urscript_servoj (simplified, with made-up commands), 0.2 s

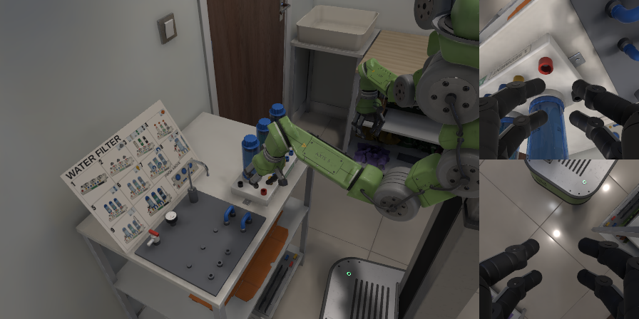R joints 63 -37 71 46 139 116 44, 187 -426 -4, -15 22 -96, 83 56 0, 38, tips 18 -27 147, 18 27 146, -18 27 147, -18 -27 147. L joints -14 -24 47 84 38 -102 -89, 486 63 110, 33 -21 -92, 69 71 9, 26, tips 18 20 147, 18 -22 147, -18 -19 147, -18 19 147. Torso joints 817. Base. Camera 225 837 912, 29 -69 -66, -94 -34 -5
right: servoj([1.0967, -0.6439, 1.2327, 0.8034, 2.4271, 2.0320, 0.7687])
right: rq_move(179)
right: set_thumb([0.018, -0.027, 0.147])
right: set_index([0.018, 0.027, 0.146])
right: set_middle([-0.018, 0.027, 0.147])
right: set_ring([-0.018, -0.027, 0.147])
left: servoj([-0.2501, -0.4211, 0.8155, 1.4685, 0.6700, -1.7786, -1.5455])
left: rq_move(203)
left: set_thumb([0.018, 0.020, 0.147])
left: set_index([0.018, -0.022, 0.147])
left: set_middle([-0.018, -0.019, 0.147])
left: set_ring([-0.018, 0.019, 0.147])
set_torso([0.817])
set_base([0.000, 0.000, 0.0000])

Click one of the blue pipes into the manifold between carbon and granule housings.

right: rq_move(178)
right: set_index([0.018, 0.027, 0.147])
left: servoj([-0.1128, -0.3551, 0.8325, 1.4028, 0.7980, -1.9838, -1.8876])
left: rq_move(205)
left: set_thumb([0.018, 0.020, 0.146])
left: set_index([0.018, -0.021, 0.147])
left: set_ring([-0.018, 0.020, 0.147])
